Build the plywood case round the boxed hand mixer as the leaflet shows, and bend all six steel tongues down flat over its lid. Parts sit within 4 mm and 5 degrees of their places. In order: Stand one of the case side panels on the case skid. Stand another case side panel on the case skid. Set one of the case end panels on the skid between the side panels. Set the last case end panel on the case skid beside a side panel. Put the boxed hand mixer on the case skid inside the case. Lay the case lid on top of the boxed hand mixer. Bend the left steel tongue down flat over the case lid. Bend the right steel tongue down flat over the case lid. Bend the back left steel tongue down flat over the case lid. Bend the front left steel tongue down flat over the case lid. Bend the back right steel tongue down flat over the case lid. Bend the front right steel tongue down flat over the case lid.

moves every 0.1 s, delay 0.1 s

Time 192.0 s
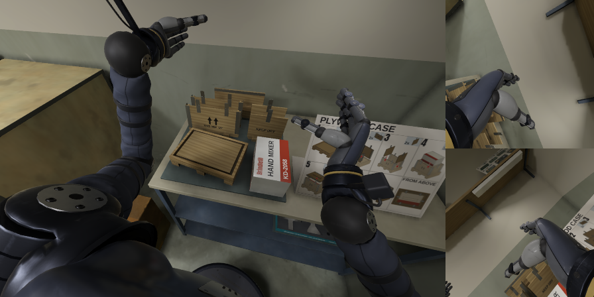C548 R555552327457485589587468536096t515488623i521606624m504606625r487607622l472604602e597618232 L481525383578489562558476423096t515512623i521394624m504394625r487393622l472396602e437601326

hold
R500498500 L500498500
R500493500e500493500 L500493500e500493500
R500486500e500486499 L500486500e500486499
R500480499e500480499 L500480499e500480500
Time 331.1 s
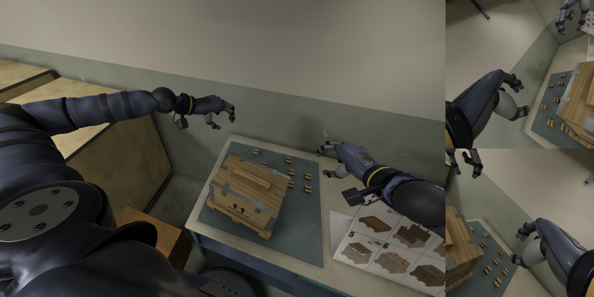C548 R579600327495588546491453588040t515520625i524574626m506574625r490540566l479539559e635562220 L500598371542588520418547466040t515481624i523426625m506426625r490459566l479461559e391556315

L491508506
L497503502500499500500
hold
hold
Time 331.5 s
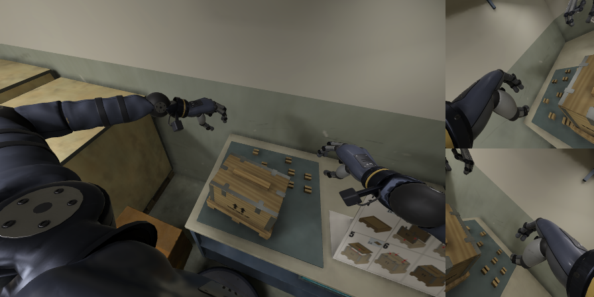C548 R580601327495588547492453588040t515520625i524574626m506574625r490540566l479539559e635563220 L497601374542588520420547462040t515481624i523426625m506426625r490459566l479461559e391556314

L500500500
hold
hold
hold
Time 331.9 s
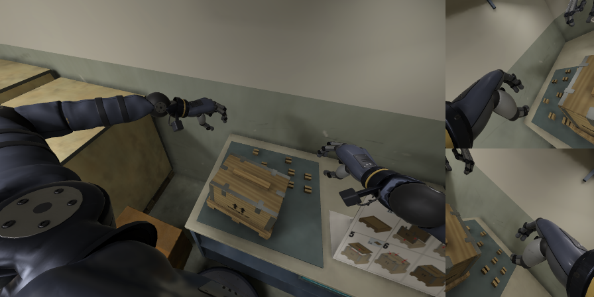C548 R580601327495588547492453588040t515520625i524574626m506574625r490540566l479539559e635563220 L497601374542588520420547462040t515481624i523426625m506426625r490459566l479461559e391556314

hold
hold
hold
hold
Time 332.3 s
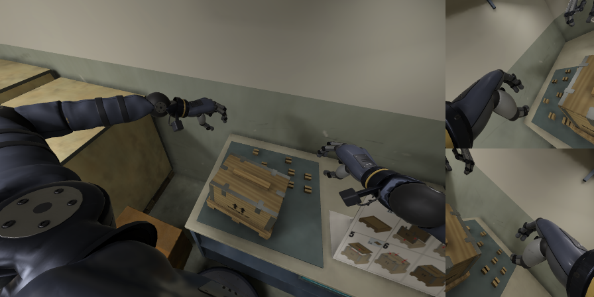C548 R580601327495588547492453588040t515520625i524574626m506574625r490540566l479539559e635563220 L497601374542588520420547462040t515481624i523426625m506426625r490459566l479461559e391556314

done
